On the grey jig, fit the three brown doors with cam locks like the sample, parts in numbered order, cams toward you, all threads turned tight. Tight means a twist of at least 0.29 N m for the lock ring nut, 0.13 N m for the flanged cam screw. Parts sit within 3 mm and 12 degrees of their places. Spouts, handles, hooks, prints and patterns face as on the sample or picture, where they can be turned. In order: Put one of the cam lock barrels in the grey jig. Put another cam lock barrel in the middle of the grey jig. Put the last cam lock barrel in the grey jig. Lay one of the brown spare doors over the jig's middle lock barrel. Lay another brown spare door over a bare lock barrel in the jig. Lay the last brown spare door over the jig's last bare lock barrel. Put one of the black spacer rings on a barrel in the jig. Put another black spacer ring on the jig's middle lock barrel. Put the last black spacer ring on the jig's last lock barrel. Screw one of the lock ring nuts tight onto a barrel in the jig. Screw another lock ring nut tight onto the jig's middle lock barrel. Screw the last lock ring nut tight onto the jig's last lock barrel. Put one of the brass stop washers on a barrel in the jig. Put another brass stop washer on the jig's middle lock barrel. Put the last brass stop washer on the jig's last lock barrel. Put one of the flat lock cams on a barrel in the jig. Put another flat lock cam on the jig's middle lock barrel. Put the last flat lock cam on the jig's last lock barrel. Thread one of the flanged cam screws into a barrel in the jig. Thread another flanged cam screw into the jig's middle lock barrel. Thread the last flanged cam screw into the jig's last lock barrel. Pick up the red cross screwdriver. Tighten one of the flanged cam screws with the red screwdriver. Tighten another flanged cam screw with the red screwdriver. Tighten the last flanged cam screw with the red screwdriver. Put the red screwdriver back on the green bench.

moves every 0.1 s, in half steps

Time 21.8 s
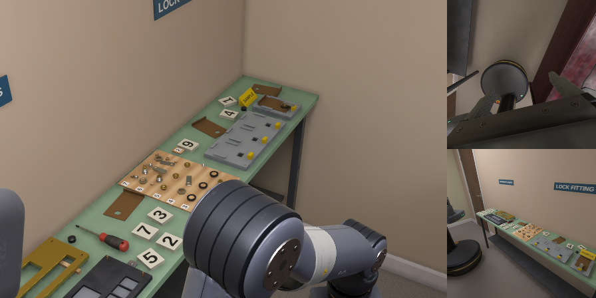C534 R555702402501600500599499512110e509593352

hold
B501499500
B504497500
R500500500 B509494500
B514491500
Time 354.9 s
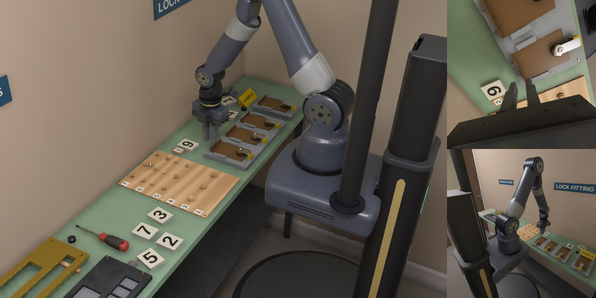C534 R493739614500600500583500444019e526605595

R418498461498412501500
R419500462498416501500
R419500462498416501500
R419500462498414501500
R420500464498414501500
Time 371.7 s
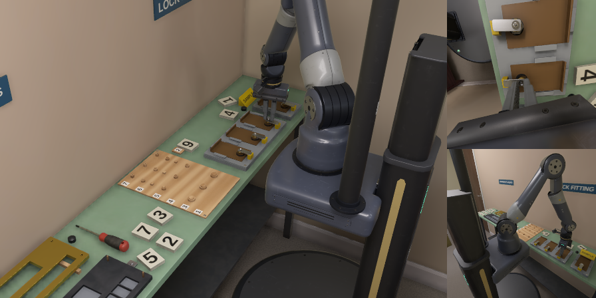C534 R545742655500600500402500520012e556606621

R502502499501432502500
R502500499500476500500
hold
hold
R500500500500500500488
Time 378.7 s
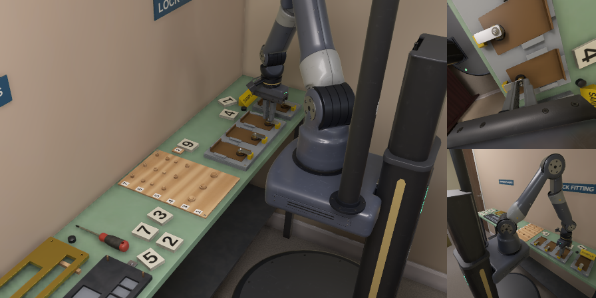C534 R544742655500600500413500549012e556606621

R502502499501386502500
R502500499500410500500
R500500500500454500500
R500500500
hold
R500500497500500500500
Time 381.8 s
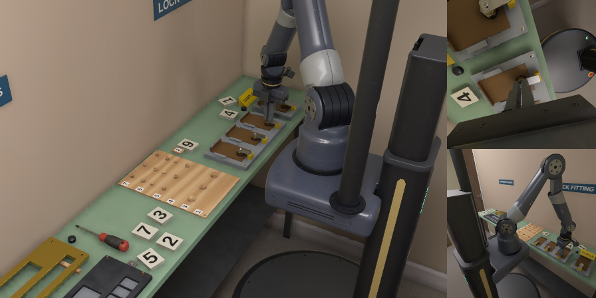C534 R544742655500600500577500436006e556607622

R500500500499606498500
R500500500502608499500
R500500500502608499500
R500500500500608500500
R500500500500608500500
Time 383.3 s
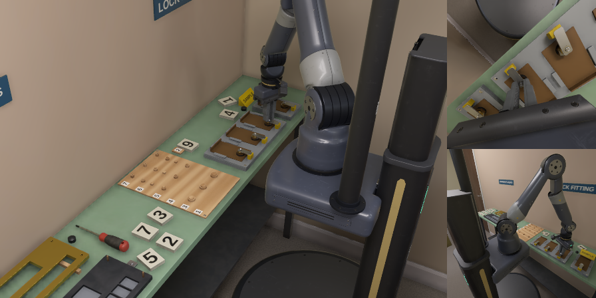C534 R544742655500600500421500439012e556607622

R502500499500492500500
R502498499500452500500
R500496497500410500500
R499496498500388500500
R500498500501384502500
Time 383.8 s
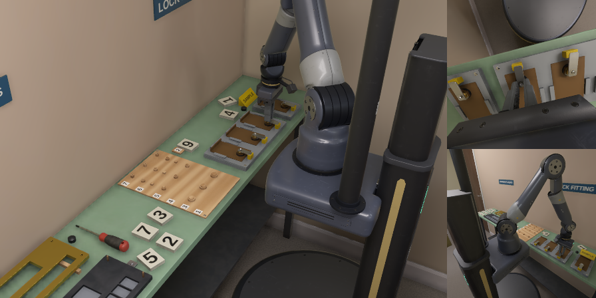C534 R544742655500600500466500406012e556606621

R500498500500384503500
R502498499498384501500
R500498500500384500500
R500500500501384502500
R502500499501384502500
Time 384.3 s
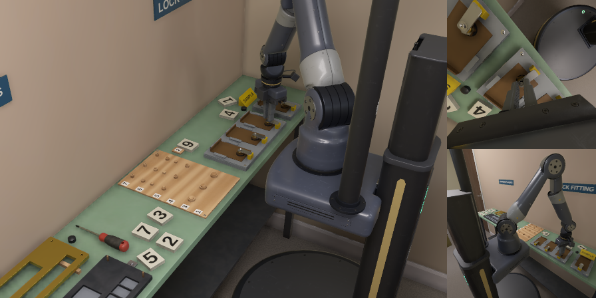C534 R544742655500600500567500426012e556606621

R502500499500384500500
R500498500500384500500
R500498500498386501500
R500500500498386501500
R500500500500386500500
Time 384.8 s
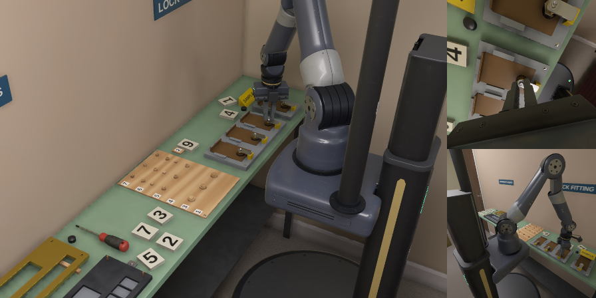C534 R544742655500600500597500524012e556606621

R500500497501386502500
R500500497501386502500
R500498500500384500500
R500498500500384500500
R500500500500386500500
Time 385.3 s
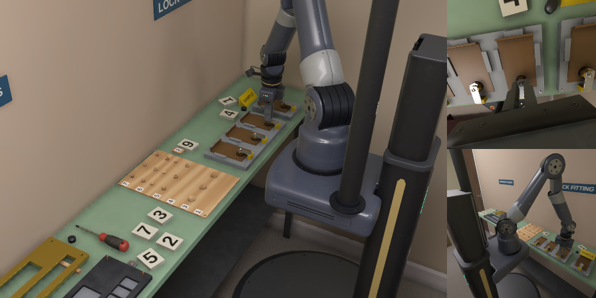C534 R544742655500600500525500597012e556606621

R502500499500384500500
R500500500498382501500
R502498499498386501500
R502498499501386502500
R502500499501384502500
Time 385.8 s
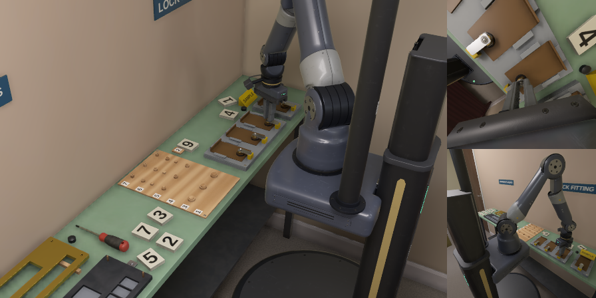C534 R544742655500600500427500568012e556606621

R500502500500384500500
R500502500500392500500
R499500498500430500500
R502500499500474500500
hold
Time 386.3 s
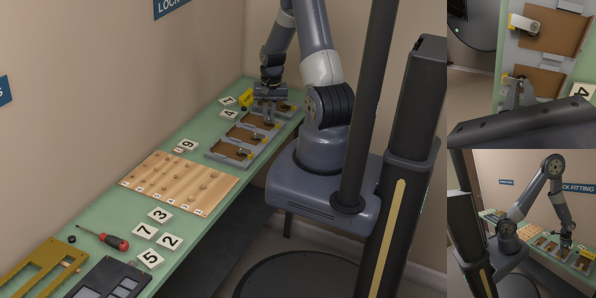C534 R544742655500600500400500501012e555606622

R500500500
R499500498501500502488
hold
hold
hold
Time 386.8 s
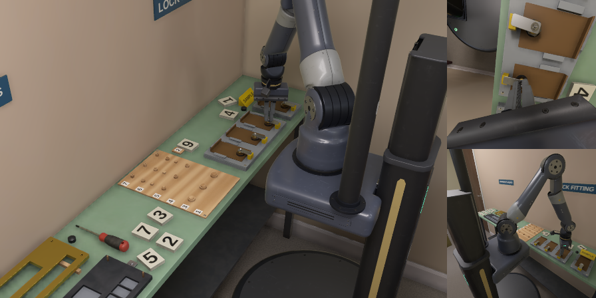C534 R544742655500600500400500501006e556606622

R500498500500508500500
R500500500500544500500
R500500500500584500500
R500500500500604500500
R500500500499606498500
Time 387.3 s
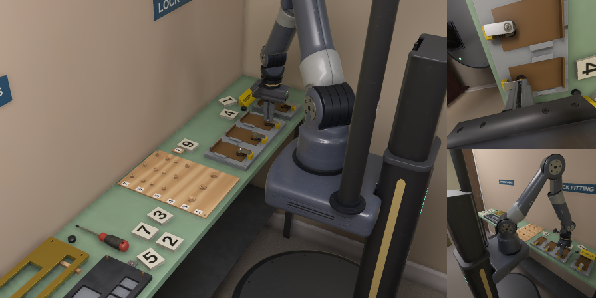C534 R544742655500600500414500550006e556606622

R500500500499608498500
R500500500500606500500
R500500500500608500500
R500500500500608500500
R500500500499606498500
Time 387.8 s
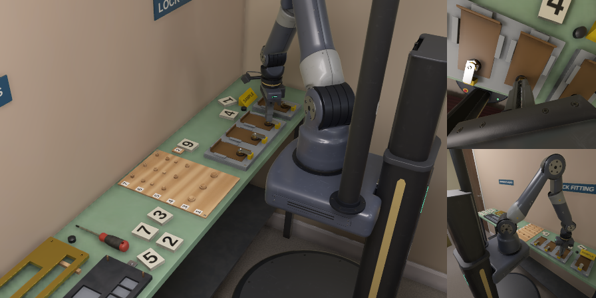C534 R544742655500600500496500600006e556607622

R500500500499606498500
R502500499502606499500
R502500499502608499500
R500500500500606500500
R500500500500606500500
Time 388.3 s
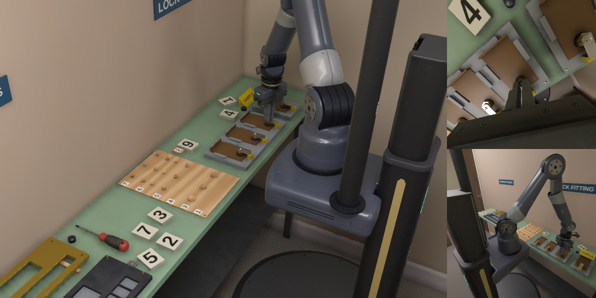C534 R544742655500600500582500557006e556607622

R500500500500606500500
R500500500500606500500
R500500500500608500500
R500500500500608500500
R500500500500608500500
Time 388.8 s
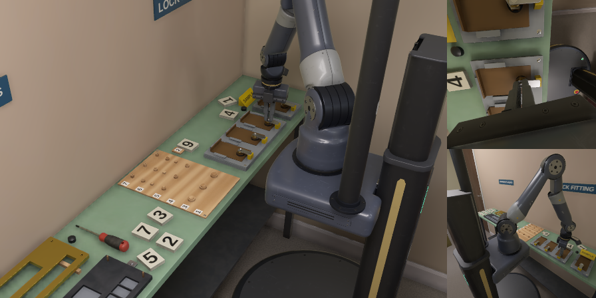C534 R544742655500600500593500462006e556607622

R500500500500606500500
R500500500500604500500
R500500500500606500500
R500500500500608500500
R500500500500608500500
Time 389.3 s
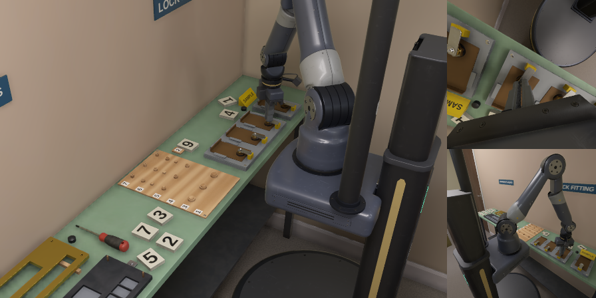C534 R544742655500600500519500402006e556607622

R500500500500606500500
R500500500499608498500
R500500500499606498500
R500500500502598499500
R500500500502564499500
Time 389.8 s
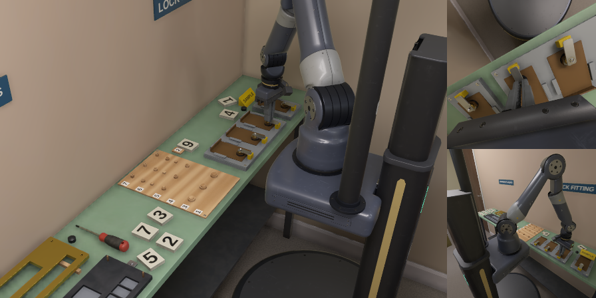C534 R544742655500600500429500429006e556607622

hold
R500500500500504500500
hold
R500500500500500500510
hold
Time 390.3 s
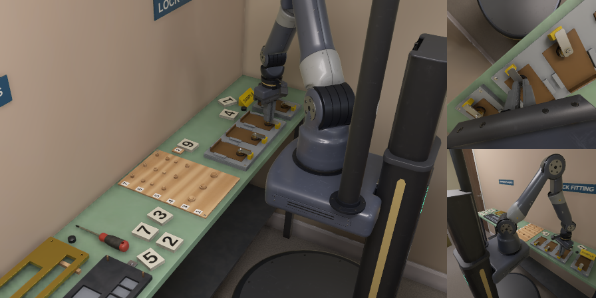C534 R544742655500600500423500437013e556607622

hold
hold
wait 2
R499488498500484500500
R498474497500466500525
R495462489500448500500
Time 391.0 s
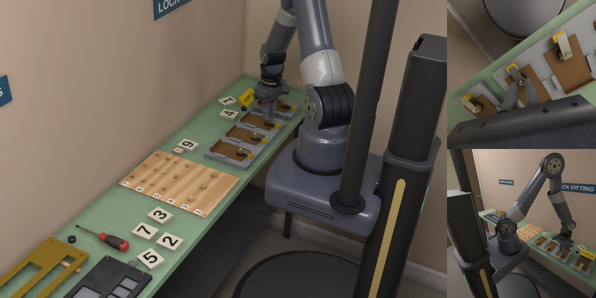C534 R544740655500600500431500428021e556605620

R488458479500434500500
R476462463498422501500
R464470447498412501500
R452482433501410502500
R446492425501410502500
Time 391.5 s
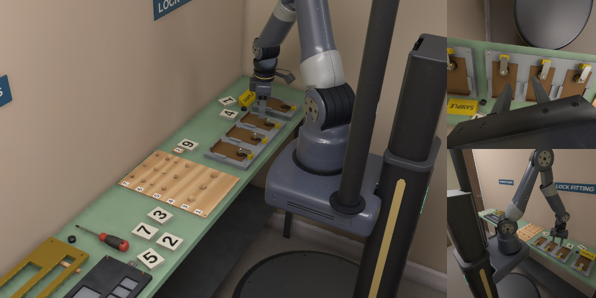C534 R536731643500600501498501400041e554598607

R446496421498408501500
R444498419497408500500
R446500421498410501500
R447500423498410501500
R444500422498408501500
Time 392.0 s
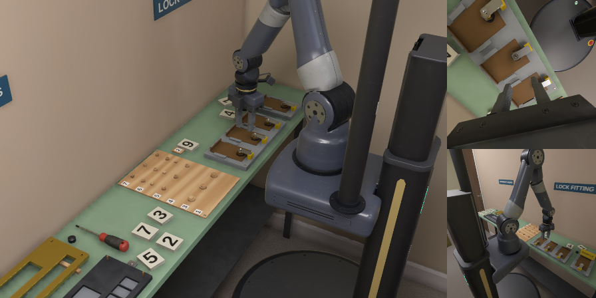C534 R521731622500600500575500434041e546596596

R444500422498408501500
R444500422498408501500
R445500424498410501500
R444500422498410501500
R443500420498408501500
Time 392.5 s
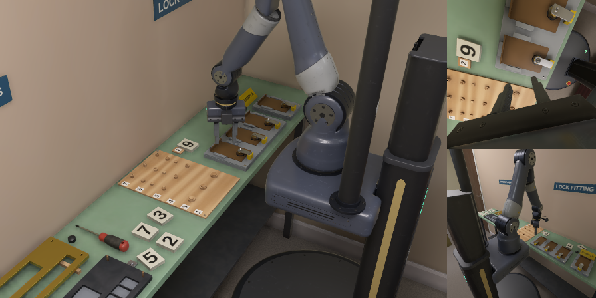C534 R505731600500600501599500515041e538596584

R444500422498410501500
R444500422498408501500
R444500422498408501500
R442498423498410501500
R442500423497410500500
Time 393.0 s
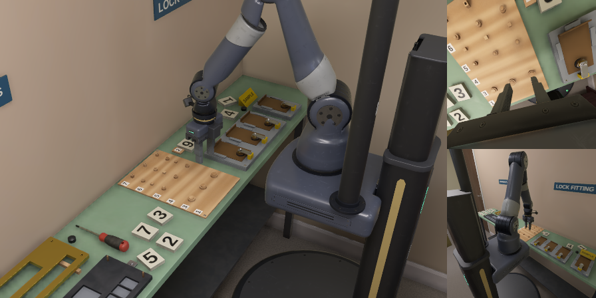C534 R490731579500600501554499584041e530598573

R443500420497406500500
R443500420498408501500
R443498420498408501500
R445500424498408501500
R444500422498408501500
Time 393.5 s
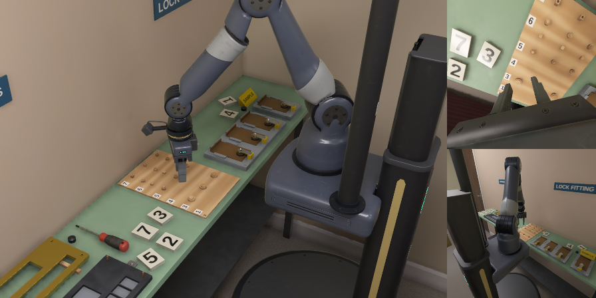C534 R475731557500600500470500595041e523603562

R446500421498408501500
R446498421499406498500
R445498424499410498500
R445500424498410501500
R445500424498408501500
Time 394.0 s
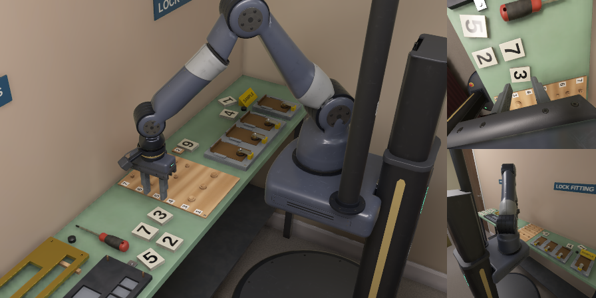C534 R459731535500600501408500538041e515611550

R445498424498410501500
R444500422498408501500
R446504421498406501500
R450516430498408501500
R456528438497410500500
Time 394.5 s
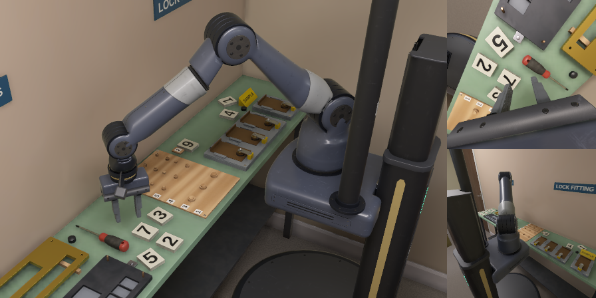C534 R444732514500600500410500456041e507623539

R470540458497420500500
R485544476498434501500
R494536492500456503500
R499526498498472501500
R501514502500486500500
